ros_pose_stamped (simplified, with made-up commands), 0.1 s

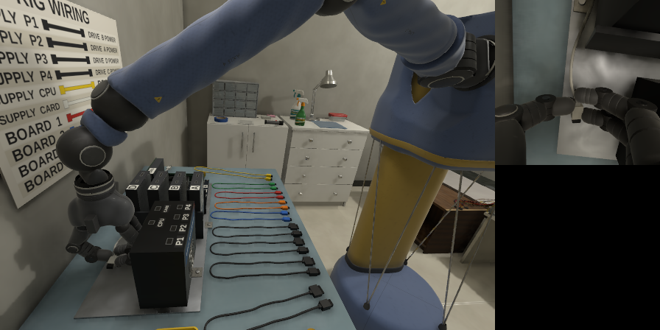R 408 -1142 821, -5 -1 -100, -10 99 0, 3, tips 0 -15 157, 15 5 159, -15 16 160. Base. Camera 788 -901 1231, -91 9 -41, 7 100 7
pose: {position: {x: 0.4085, y: -1.1423, z: 0.8212}, orientation: {x: 0.051, y: -0.998, z: 0.004, w: 0.023}}
gripper: {position: 0.0031}
thumb: {thumb_x: 0.0000, thumb_y: -0.0151, thumb_z: 0.1569}
index: {index_x: 0.0152, index_y: 0.0049, index_z: 0.1593}
middle: {middle_x: -0.0152, middle_y: 0.0161, middle_z: 0.1602}
base: {forward: 0.0000, left: 0.0000, turn_left: 0.000}

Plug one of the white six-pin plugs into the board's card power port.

pose: {position: {x: 0.4036, y: -1.1421, z: 0.8385}, orientation: {x: 0.051, y: -0.998, z: 0.003, w: 0.024}}
gripper: {position: 0.0000}
thumb: {thumb_x: 0.0000, thumb_y: -0.0049, thumb_z: 0.1508}
index: {index_x: 0.0152, index_y: -0.0038, index_z: 0.1539}
middle: {middle_x: -0.0152, middle_y: 0.0050, middle_z: 0.1541}
base: {forward: 0.0001, left: 0.0000, turn_left: 0.000}
